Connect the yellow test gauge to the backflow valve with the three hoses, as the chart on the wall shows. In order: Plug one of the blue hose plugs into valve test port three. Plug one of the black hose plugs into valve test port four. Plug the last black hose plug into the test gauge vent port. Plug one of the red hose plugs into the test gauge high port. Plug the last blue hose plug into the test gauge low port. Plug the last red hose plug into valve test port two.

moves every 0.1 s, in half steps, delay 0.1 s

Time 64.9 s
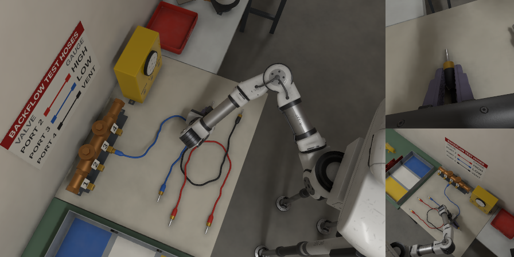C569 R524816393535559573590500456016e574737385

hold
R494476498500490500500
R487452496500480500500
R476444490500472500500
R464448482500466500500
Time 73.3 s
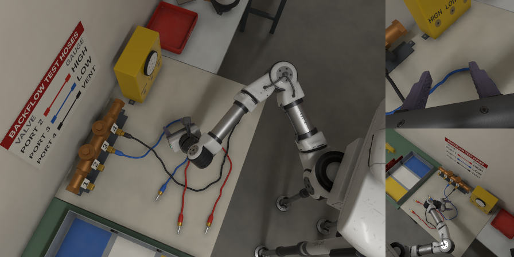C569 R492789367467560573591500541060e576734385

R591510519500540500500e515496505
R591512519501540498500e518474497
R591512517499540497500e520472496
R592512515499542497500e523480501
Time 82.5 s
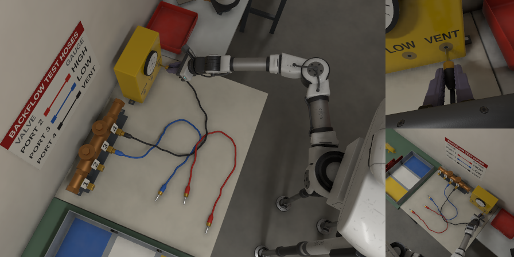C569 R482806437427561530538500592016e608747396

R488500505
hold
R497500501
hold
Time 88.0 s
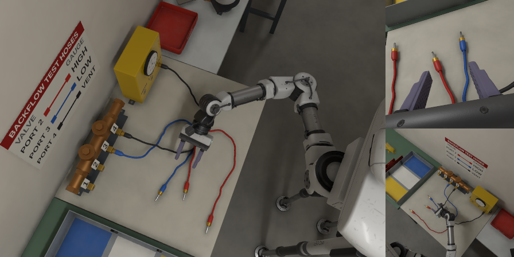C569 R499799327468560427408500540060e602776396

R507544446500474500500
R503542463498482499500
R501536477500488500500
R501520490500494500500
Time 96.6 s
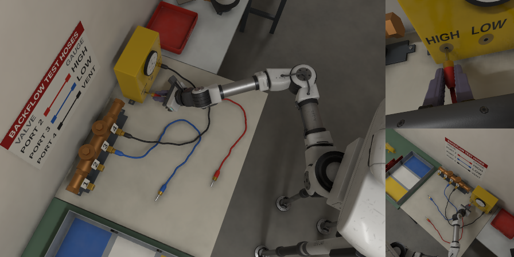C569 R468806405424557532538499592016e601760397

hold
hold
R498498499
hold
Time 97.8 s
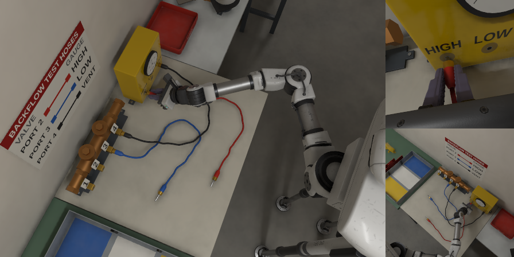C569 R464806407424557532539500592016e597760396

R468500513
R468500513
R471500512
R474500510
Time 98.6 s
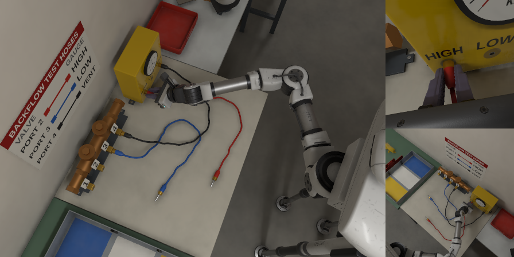C569 R461806408424557531539500592016e595759396

R501500498
hold
hold
R501498498500500500520
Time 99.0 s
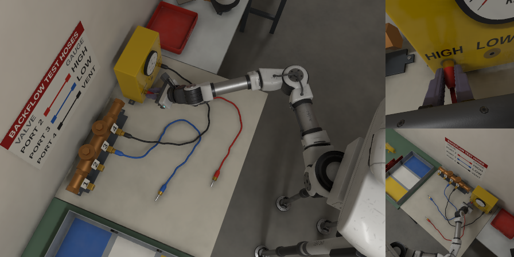C569 R461806408424556532539500592016e595760396

hold
hold
R502500501
R504496499500498500500
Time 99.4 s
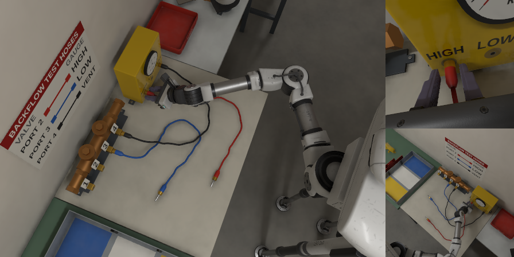C569 R461806408424556532539500592036e595760396

R518474485500490500500
R532446466500480500500
R537440443500470500500
R533448424500462500524e542430493
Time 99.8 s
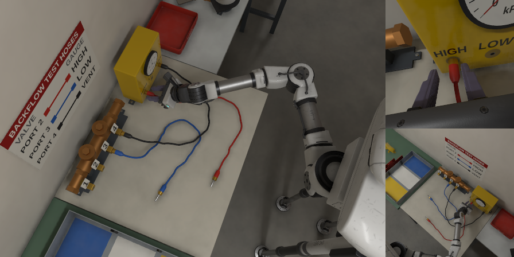C569 R466798403421556524529500596036e603752396

R524462411500460500500
R518474405500460500500
R513486401498460499500
R512492403499462497500
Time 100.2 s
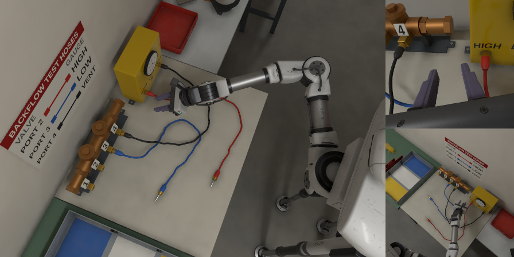C569 R471791383417556500500500600040e608741394

R511496401501462498500
R512498399500460500500
R512504399500460500500
R511506401500460500500
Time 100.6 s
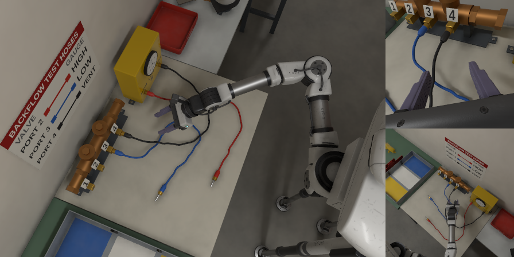C569 R474790361421557477471500596060e607746395

R513508401500460500500
R513512401500460500500
R515516402500460500500
R514522404500462500500
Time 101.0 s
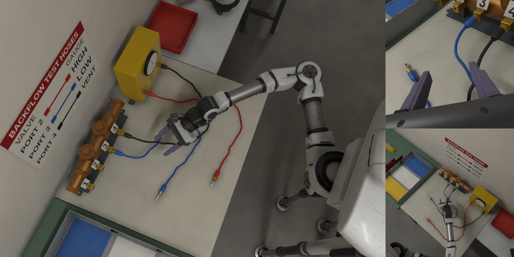C569 R476792340432557455444500583060e601758396

R511530409500462500500
R507538414500462500500
R504548428500466500500
R502552442501472498500
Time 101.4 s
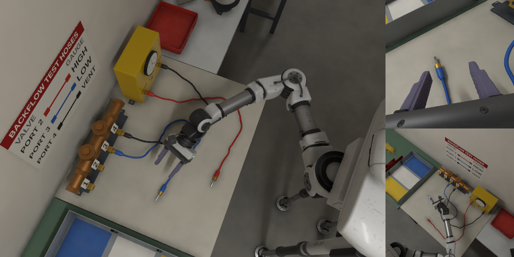C569 R479800320447557437423500564060e590770395

R498548461501480498500
R495540475500486500500
R497522489500492500500
hold
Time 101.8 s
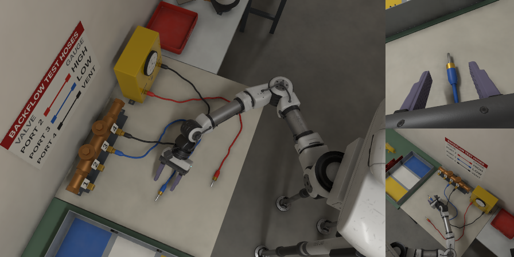C569 R478809312457558430415500552060e584777392

R499500502
hold
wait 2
R501500498500500500476
R497504495
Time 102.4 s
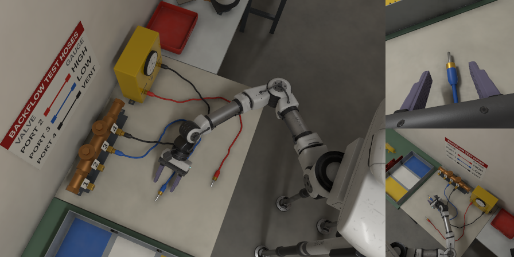C569 R478810313458558430415500552060e584777392

R496506494
R494508492
R496508492
R496508494
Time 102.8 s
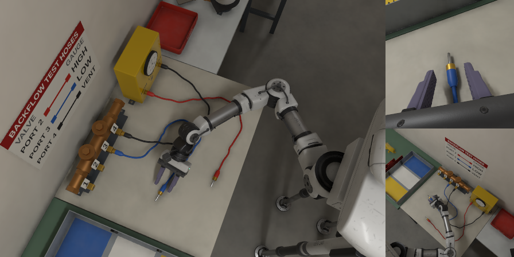C569 R477811311458558430415500552036e583777392

R497508495
R497510495
R497510497
R499510497
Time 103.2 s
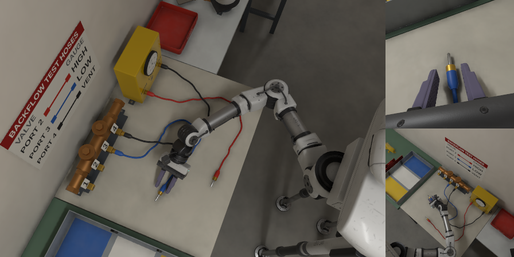C569 R477813310458558430415500552036e582778391

R499510497
R499510497
R500512500
R500512500
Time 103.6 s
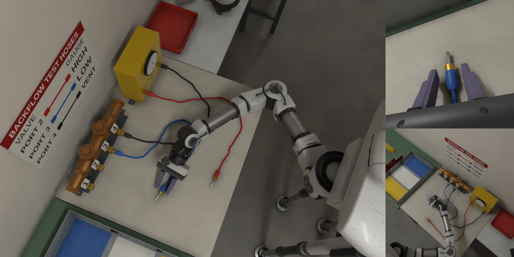C569 R476815309458558430415500552036e582779391

R498510499
R498506499
R500500500
hold
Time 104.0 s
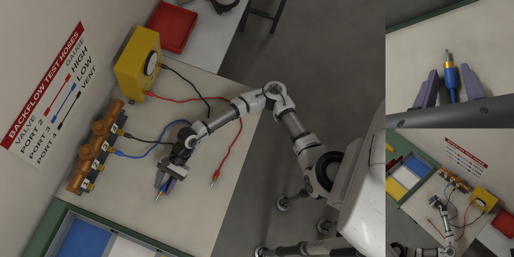C569 R476817309458558430415500552036e582780391

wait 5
R500500500499500502464
hold
hold
hold
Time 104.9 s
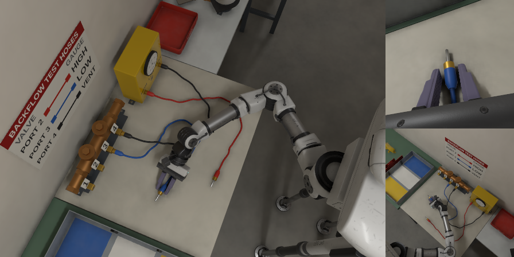C569 R476816309457557430415500552017e582780391

hold
hold
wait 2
R501472504500508500500
R500444515500516500500
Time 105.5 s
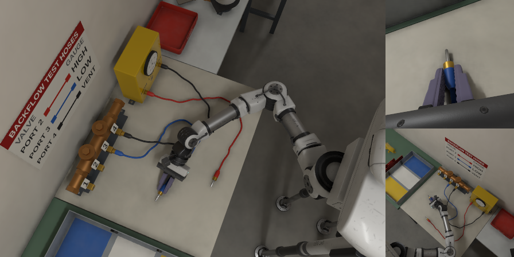C569 R476814310455557431416500554016e582778391

R502426534501524498500
R503424556500530500500
R505432575500534500500
R507446588500536500500
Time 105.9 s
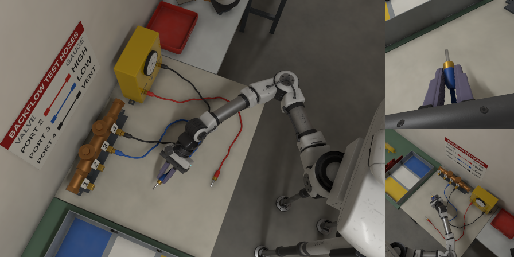C569 R477799321442558443430500571016e591763395

R510458598500536500500
R511468602500536500500
R512474607500538500500
R513480609500538500500
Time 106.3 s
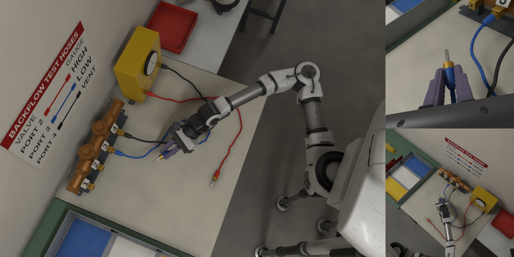C569 R479791343428558461452500588016e606751396

R513486609500536500500
R514490607500536500500
R514496607500536500500
R515500610500536500500
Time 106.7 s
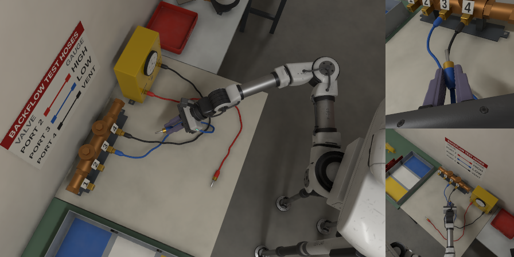C569 R482789367420557482478500597016e617742394

R515504610500538500500
R515508610501538498500
R512512607502536501500
R508516606500536500500
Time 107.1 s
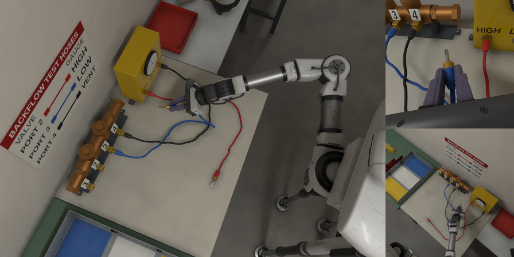C569 R485790391418557504505500600016e621738393

R500520599500536500500
R490524589500534500500
R479526571500530500500
R475526553501524498500
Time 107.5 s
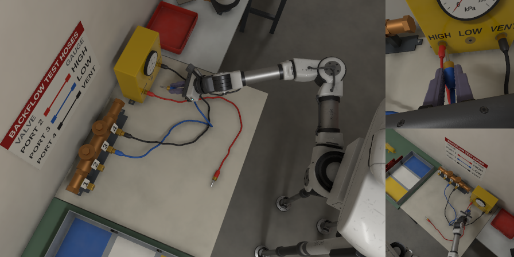C569 R483795410422557524530501595016e618746395

R474522534503518499500
R477516520502512501500
R486508510500506500500
hold
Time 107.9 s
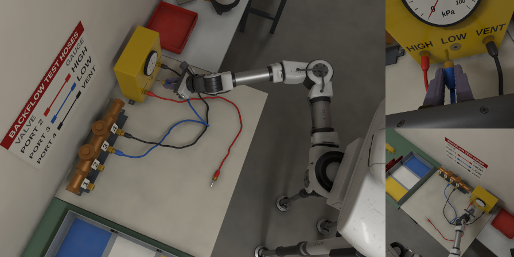C569 R479799415425557532539500592016e612751396

hold
hold
R498512508
R497524516
R496530518
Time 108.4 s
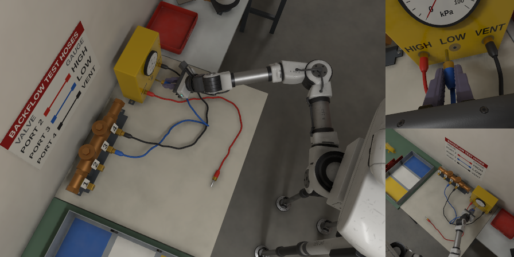C569 R479800416425558532539500592016e612753396

R496526518501500503500e497512501
R493520515e491512501
R492514512
R491506508
